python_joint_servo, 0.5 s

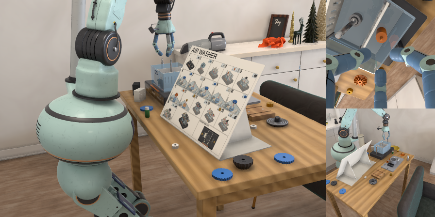R joints -46 18 104 -8 52 -40, 318 335 191, 0 0 -100, -2 100 0, 30, tips 0 -23 146, 20 12 147, -20 12 147. Torso joints 259. Base. Camera -190 -1205 496, 28 90 -34, 95 -31 -4
arm.servo_j([-0.804, 0.321, 1.815, -0.139, 0.906, -0.702])
arm.gripper.move(0.030)
arm.move_thumb(0.000, -0.023, 0.146)
arm.move_index(0.020, 0.012, 0.147)
arm.move_middle(-0.020, 0.012, 0.147)
torso.move(0.259)
base.move(0.000, 0.000, 0.000)

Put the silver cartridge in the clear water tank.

arm.servo_j([-0.807, 0.320, 1.805, -0.139, 0.921, -0.700])
arm.move_index(0.019, 0.012, 0.147)
base.move(0.000, 0.002, 0.000)
